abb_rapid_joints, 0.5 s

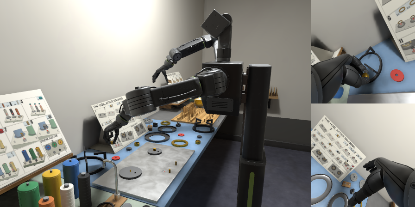R joints -8 133 7 121 98 -38 48, 479 -305 368, 0 0 -100, 100 0 0, 81, tips 13 -10 103, 18 89 104, 3 89 105, -11 90 102, -24 88 86. L joints 78 50 -101 109 36 -72 94, 543 220 125, 3 0 -100, -94 -35 -3, 7, tips 12 -30 105, 20 -50 106, 5 -49 105, -8 -36 47, -18 -35 42. Torso joints 778. Base. Camera -52 1158 555, 35 -91 -21, -93 -36 0
T_ROB_R: MoveAbsJ [-8.2,132.7,7.4,121.1,97.7,-37.5,48.0], vmax, fine, tool0;
T_ROB_R: g_MoveTo 80.6;
T_ROB_R: Set_thumb [12.5,-10.3,103.3];
T_ROB_R: Set_index [17.7,89.0,104.3];
T_ROB_R: Set_middle [3.3,89.5,105.3];
T_ROB_R: Set_ring [-10.6,89.9,102.2];
T_ROB_R: Set_little [-23.7,87.8,85.8];
T_ROB_L: MoveAbsJ [78.0,50.2,-100.6,108.7,35.5,-72.2,94.1], vmax, fine, tool0;
T_ROB_L: g_MoveTo 7.4;
T_ROB_L: Set_thumb [12.3,-29.5,104.7];
T_ROB_L: Set_index [19.9,-49.6,106.2];
T_ROB_L: Set_middle [4.7,-49.5,105.1];
T_ROB_L: Set_ring [-8.4,-35.7,46.9];
T_ROB_L: Set_little [-18.2,-35.3,42.3];
Set_torso [777.9];
Set_base [0.0,0.0,0.0];

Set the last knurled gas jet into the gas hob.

T_ROB_R: MoveAbsJ [-8.4,132.8,7.4,121.0,97.5,-37.4,48.2], vmax, fine, tool0;
T_ROB_L: MoveAbsJ [72.3,69.9,-105.8,129.7,22.3,-71.7,100.1], vmax, fine, tool0;
T_ROB_L: g_MoveTo 0.0;
T_ROB_L: Set_thumb [13.3,-42.3,100.6];
T_ROB_L: Set_index [18.3,-41.4,103.5];
T_ROB_L: Set_middle [4.7,-44.8,103.0];
T_ROB_L: Set_ring [-8.6,-35.7,46.9];
T_ROB_L: Set_little [-17.7,-34.5,43.0];
